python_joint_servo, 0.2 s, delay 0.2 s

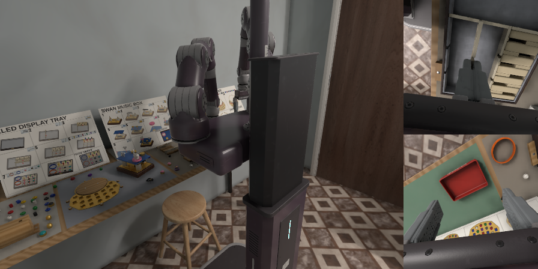R joints 35 12 21 121 0 25 -18, 306 -363 176, 1 -1 -100, 30 95 0, 94. L joints -52 39 27 91 -4 24 -34, 303 -112 53, 0 5 -100, 100 0 0, 3. Torso joints 788. Base. Camera -462 536 497, 74 -56 -36, -62 -78 -7
right.servo_j([0.613, 0.212, 0.367, 2.117, -0.003, 0.435, -0.307])
right.gripper.move(0.094)
left.servo_j([-0.908, 0.688, 0.475, 1.594, -0.075, 0.426, -0.592])
left.gripper.move(0.003)
torso.move(0.788)
base.move(0.000, 0.000, 0.000)

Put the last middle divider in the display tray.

right.servo_j([0.614, 0.214, 0.367, 2.115, -0.003, 0.436, -0.308])
left.servo_j([-0.899, 0.710, 0.471, 1.571, -0.074, 0.429, -0.602])
left.gripper.move(0.000)
